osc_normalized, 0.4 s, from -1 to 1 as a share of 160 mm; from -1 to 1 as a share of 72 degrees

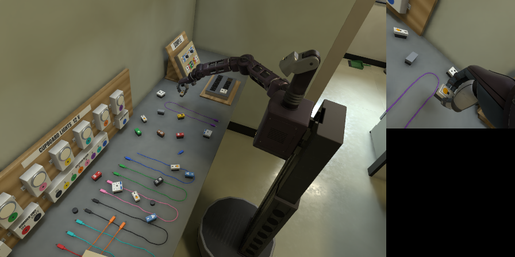R 655 -283 115, 0 0 -100, 100 9 0, 17, tips 13 25 105, 20 55 105, 5 55 105, -9 35 47, -18 35 43. Base. Camera 80 835 1026, 28 -66 -70, -88 -47 10

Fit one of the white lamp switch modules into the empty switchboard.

[-0.138, -0.261, 0.002, 0.001, 0.002, -0.221, 0.93, 0.000, 0.000, 0.000, 0.000, 0.000, 0.000, 0.000, 0.000, 0.000, 0.000, 0.000, 0.000, 0.000, 0.000, 0.000, 0.000, 0.000, 0.000]
